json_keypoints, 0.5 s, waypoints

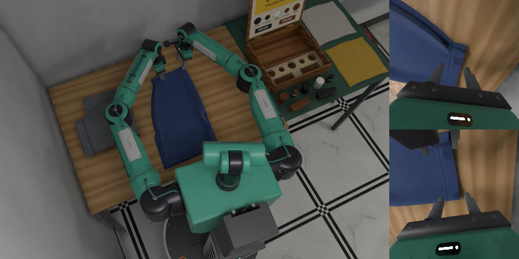R 785 -65 75, -8 17 -98, 99 11 -7, 52. L 760 54 65, -5 -12 -99, 99 11 -6, 52. Base. Camera -209 240 1559, 38 -15 -91, -32 -95 3
{"right": {"points": [795.4, -84.7, 192.5, 749.5, -68.9, 76.9, 821.2, -60.8, 72.2]}, "left": {"points": [766.5, 68.9, 184.1, 796.4, 58.2, 62.9, 724.6, 50.2, 67.5]}, "base": [0.0, 0.0, 0.000]}

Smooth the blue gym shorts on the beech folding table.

{"right": {"points": [795.4, -84.8, 192.6, 749.5, -69.0, 77.0, 821.2, -60.8, 72.3]}, "left": {"points": [742.1, 50.7, 157.3, 776.2, 48.2, 36.7, 704.3, 40.2, 38.2]}, "base": [0.0, 0.1, 0.001]}
